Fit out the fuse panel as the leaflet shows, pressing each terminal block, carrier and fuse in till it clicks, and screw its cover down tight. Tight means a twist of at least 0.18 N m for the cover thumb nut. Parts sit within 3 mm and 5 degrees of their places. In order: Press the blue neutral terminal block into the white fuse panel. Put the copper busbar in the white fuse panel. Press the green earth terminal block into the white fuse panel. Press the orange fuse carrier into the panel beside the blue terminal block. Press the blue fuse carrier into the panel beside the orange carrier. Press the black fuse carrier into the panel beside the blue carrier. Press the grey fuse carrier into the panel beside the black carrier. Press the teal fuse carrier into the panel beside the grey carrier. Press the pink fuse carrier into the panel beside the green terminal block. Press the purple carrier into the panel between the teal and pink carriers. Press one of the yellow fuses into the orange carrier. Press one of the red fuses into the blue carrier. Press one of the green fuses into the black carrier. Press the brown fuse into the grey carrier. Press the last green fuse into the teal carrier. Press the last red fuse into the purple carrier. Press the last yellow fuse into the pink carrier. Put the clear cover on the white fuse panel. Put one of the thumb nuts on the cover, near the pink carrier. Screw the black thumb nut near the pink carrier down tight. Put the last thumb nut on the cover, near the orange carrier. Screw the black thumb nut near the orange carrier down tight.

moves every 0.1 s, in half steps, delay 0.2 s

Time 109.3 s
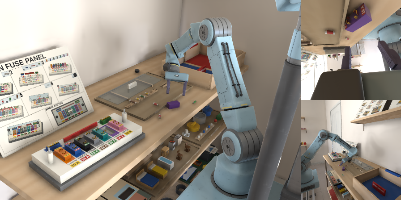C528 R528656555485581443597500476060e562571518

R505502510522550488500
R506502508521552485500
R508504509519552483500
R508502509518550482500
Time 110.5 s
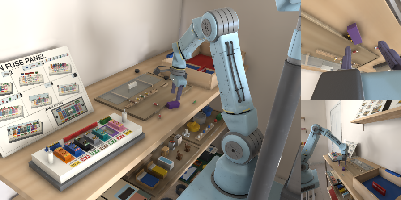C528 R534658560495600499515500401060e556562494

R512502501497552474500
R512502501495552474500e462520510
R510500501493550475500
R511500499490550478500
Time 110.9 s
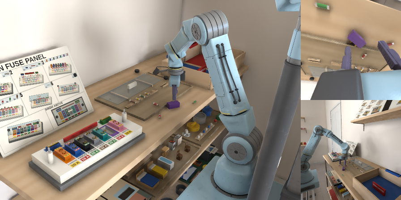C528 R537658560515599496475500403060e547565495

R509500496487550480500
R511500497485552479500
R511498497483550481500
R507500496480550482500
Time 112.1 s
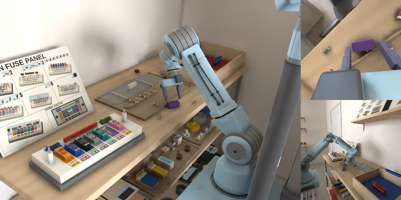C528 R541664559525584451411500455060e532583512

R501510498
R501520498500502500500
R499522498
R500520500
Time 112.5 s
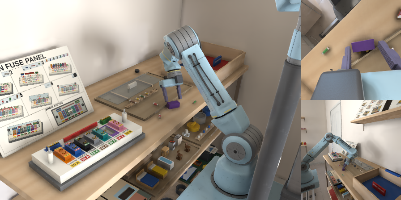C528 R541666559524584451411500455060e532583512

R498514499
R498506499
hold
hold
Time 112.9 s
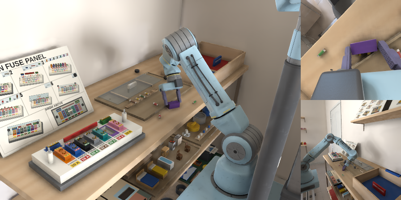C528 R541669559524584451410500456060e530585513

R500500500500500500460
R500500500500500500460
R500500500500500500460
R500500500500500500490
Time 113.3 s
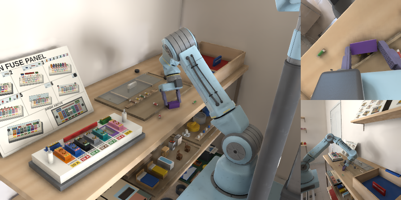C528 R541669559524584451410500456056e530585513

R500500500500500500490
R500500500500500500490
hold
hold
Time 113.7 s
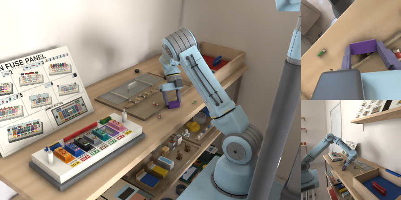C528 R541669559524584451410500456055e530585513

R500478500502498501500
R499456498503496503500
R492460491512486508500
R485480485521476512500
R483490481525472515500
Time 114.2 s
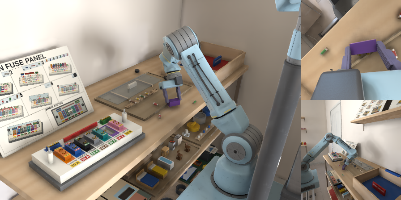C528 R540663558524586454412499453055e533580508

R485498481524472517500
R482502482524472519500
R480500482523472521500
R480500482521472523500
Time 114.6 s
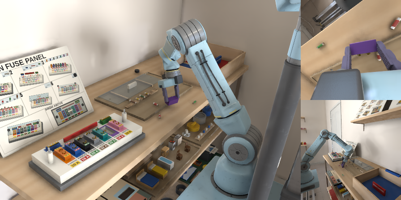C528 R537662554520595476424500436055e537571496

R480500482521472523500
R479498479520472524500
R479498479518470524500
R479498479516470525500
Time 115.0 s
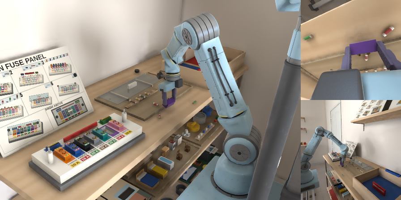C528 R533662551509599492437500422055e544565489

R479498479515472527500
R479498477515472529500
R477498477513470529500
R477496477510472530500
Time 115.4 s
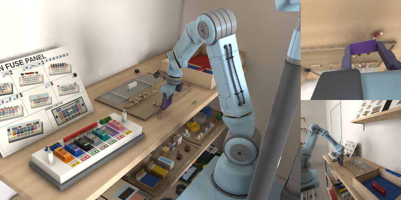C528 R527662546487599506458500409055e557558483

R477496477508472529500
R478496475506470529500
R478496475506470531500
R478496475503470532500
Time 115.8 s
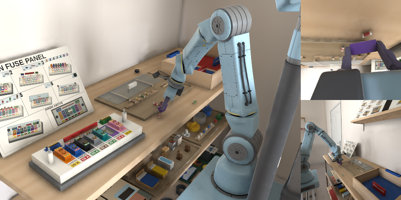C528 R523661540464593508479501402055e566556483

R478494475501470532500
R479494473499470531500
R479494473499470531500
R479496473498472530500
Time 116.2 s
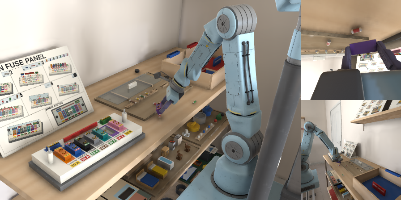C528 R518660535443582500501500400055e568556486

R479496471498472530500
R481496472496470530500
R482500474492472529500
R487522480494478521500
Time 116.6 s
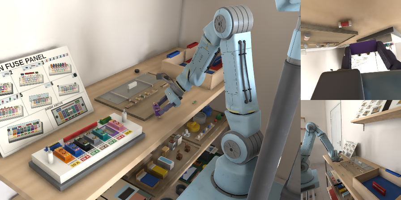C528 R514659529428568486519501402055e567558491

R492542485496486513500e480530563
R495546495496494507500
R500540500
R500530500
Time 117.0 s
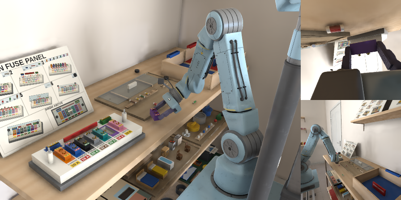C528 R511665524421555471535501406055e562564506

R500518500
R500508500
hold
hold
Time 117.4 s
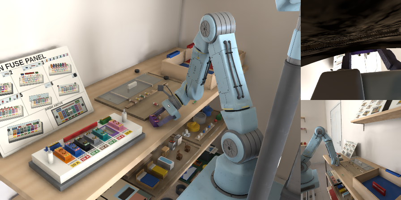C528 R511670524421554470536501407055e560567510

R500500500502500499510
R500500500502500501508
hold
R500502500500500500500
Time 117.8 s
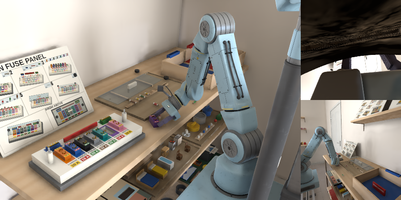C528 R511671524422554470536501407061e560567509

R500500500
R499500504
R498500506
hold
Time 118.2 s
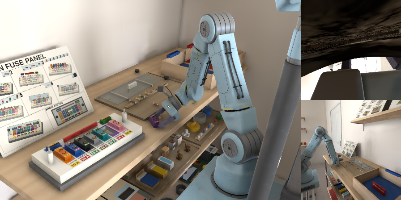C528 R510671525421554470536501407063e560567510

hold
hold
R500500500502500492500
R500498500507500483500
R499498498510500474500
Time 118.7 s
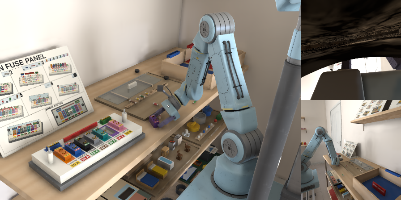C528 R510671525422555470536501407063e559567509

R499500498511500468500
R499500498514500466500
R498498499514500465500
R498498499512500464500
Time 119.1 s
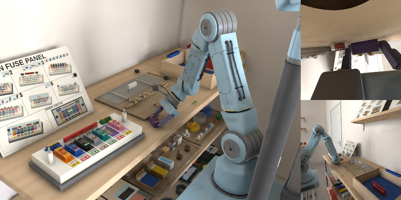C528 R510671525435572475536500407063e558562498

R500500500512500466500
R500500500514500465500
R498498499514500465500
R498498499514502465500
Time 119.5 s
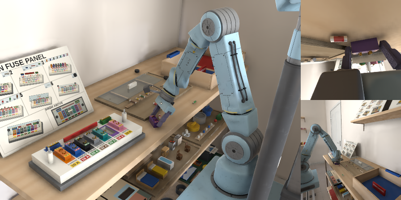C528 R510670525457588483537500407063e556560489

R500500500512502464500
R499500498512500464500
R499500498511500468500
R501500498510502474500
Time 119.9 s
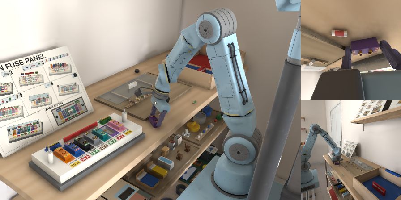C528 R510670525482598493537500407063e550560481

R500500500507502481500
R500500500505500489500
hold
hold
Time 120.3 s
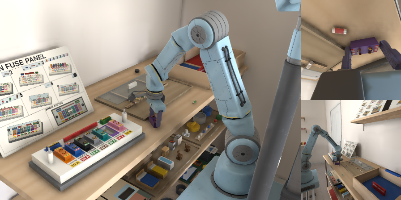C528 R509670524499600500536500407063e545561477

hold
R502500499500502500500
R503500497500504500460
R501500498500502500460
R500500500498500499460
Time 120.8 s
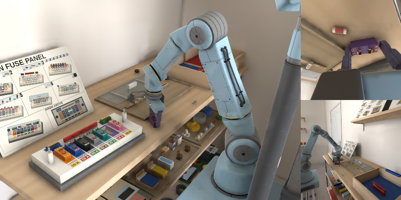C528 R510670524500600500536500407063e545561477

R500500500498500499490
R500500500500500500490
R500500500500500500490
hold
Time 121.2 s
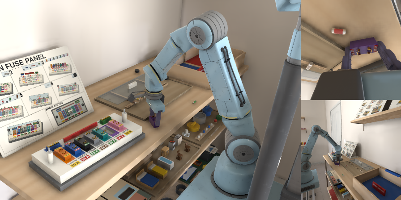C528 R510670524500600500535500406055e545561477

hold
hold
R500476500
R500448500
R493422494502498501500
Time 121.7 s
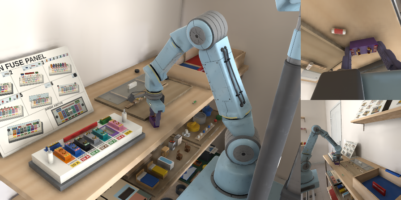C528 R510668524500600500535499406055e546561476

R482408484500494500500
R459418468500486500500
R438440453500480500500
R423458441500474500500
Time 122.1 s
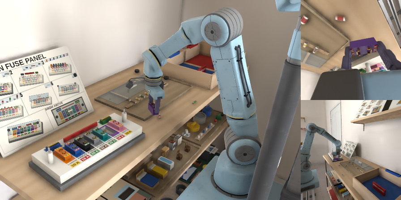C528 R505650520500600500540500409055e556557471

R420468438500472500500
R418472437500474500500
R417472435500474500500
R418470437500472500500
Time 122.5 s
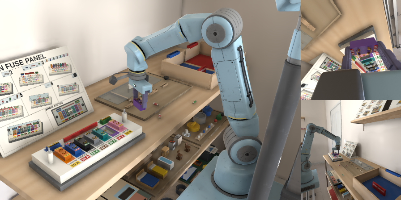C528 R487642507500600500558500418055e552558468

R416474437500472500500
R420494438499474502500
R430520445499476502500
R455556467500484500500
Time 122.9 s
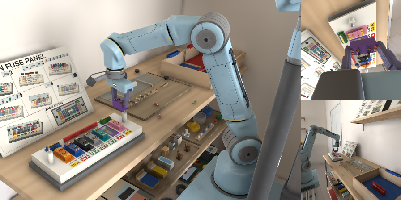C528 R470637493500600500573500432055e543562464

R481582486
R496570499
R500546500
R502526501
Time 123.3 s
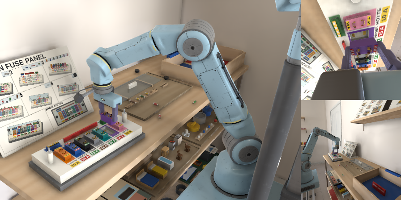C528 R463650488500600500578500437055e535565463

R502518501
R500508500
R500502500
hold
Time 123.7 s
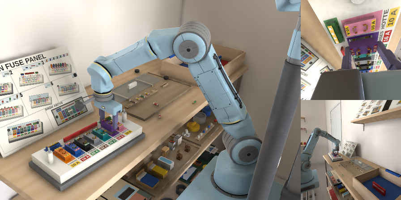C528 R464656488500600500578500437055e532567463

hold
R498504499
R498510499
R498514499
R500516500
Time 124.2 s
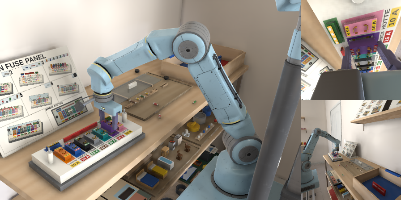C528 R463657488500600500578500437055e532568463

R500522500
R500526500
R500534500
R500538500499500502500
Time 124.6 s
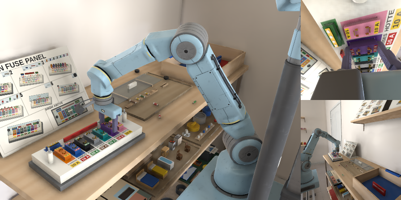C528 R463659488500600499578499437055e530568463

R500538500
R500528500
R500520500
R500512500
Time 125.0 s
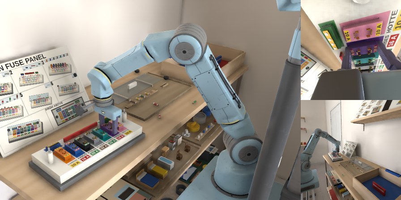C528 R463661488500600498578499437055e530569464

R500504500
R500498500
R500496500
hold
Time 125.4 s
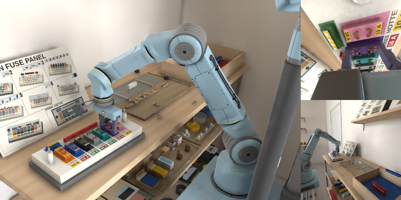C528 R463661488500600498578499437055e530569464

hold
R498496501502500501510
R495498503502500501506
hold
hold
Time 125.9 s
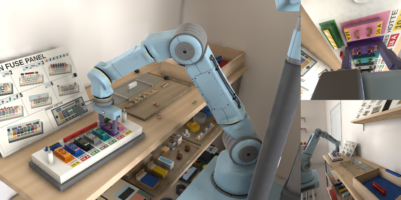C528 R463660488500600499578500437061e530569463

hold
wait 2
R500476500
R501448502
R505422510
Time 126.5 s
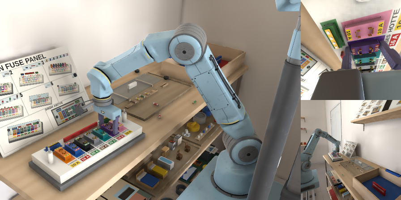C528 R463660488500600499578500437061e531568463

R510416524500498500469
R520442554
R530476585500496500500
R536504600
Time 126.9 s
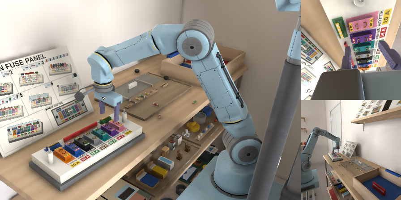C528 R464644492499600499578500438056e537564466

R538514600500496500500
R538516600
R538516600500496500500
R538516600
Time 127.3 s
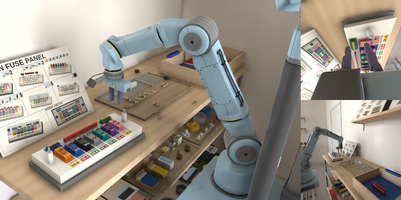C528 R472644514500600499580500440030e538565475

R537518598502496499500
R537516598
R536516600500496500500
R537516598
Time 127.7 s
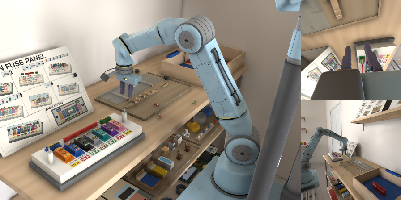C528 R481648536500600500582500442030e536568485

R537520598502496501500
R528532577
R520544554
R510548530
